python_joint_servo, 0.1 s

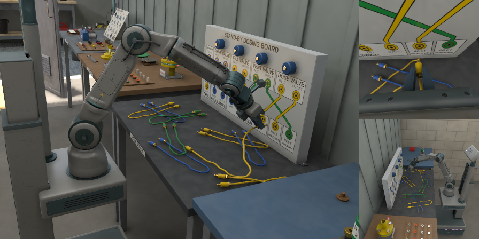R joints 20 24 -12 95 46 35 -62, 648 -249 113, 64 1 -77, 0 -100 -1, 14. Torso joints 331. Base. Camera -189 -1175 604, 44 82 -37, 89 -46 4
arm.servo_j([0.350, 0.413, -0.217, 1.650, 0.795, 0.609, -1.078])
arm.gripper.move(0.014)
torso.move(0.331)
base.move(0.000, 0.000, 0.000)

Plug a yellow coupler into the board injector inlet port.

arm.servo_j([0.289, 0.449, -0.265, 1.638, 0.799, 0.564, -1.021])
arm.gripper.move(0.000)
